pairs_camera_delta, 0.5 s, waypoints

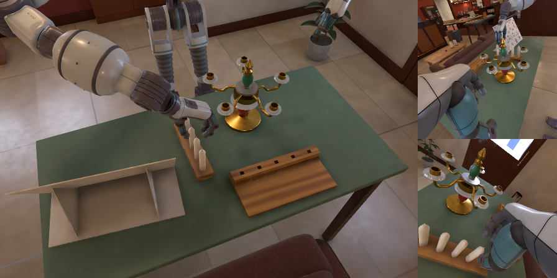R -41 -22 999, 0 62 79, 97 -19 15, 38, tips 22 27 153, 34 85 154, 9 85 155. L 416 -425 1194, -32 49 81, 35 -74 58, 40, tips 22 -16 146, 22 -99 147, 8 -54 93. Base. Camera 941, 0 -62 -79

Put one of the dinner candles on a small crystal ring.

R: position x=+1 y=+10 z=+14 rotation rx=+0.0 ry=+0.4 rz=-0.2 grip=-3 thumb thumb_x=+0 thumb_y=+3 thumb_z=+0 index index_x=+0 index_y=+0 index_z=+1 middle middle_x=+0 middle_y=+1 middle_z=+0 | L: position x=+0 y=+0 z=+0 grip=+1 thumb thumb_x=+0 thumb_y=+0 thumb_z=+0 index index_x=+0 index_y=+0 index_z=+1 middle middle_x=+0 middle_y=+0 middle_z=+0 | base forward=+0 left=+0 turn_left=+0.0
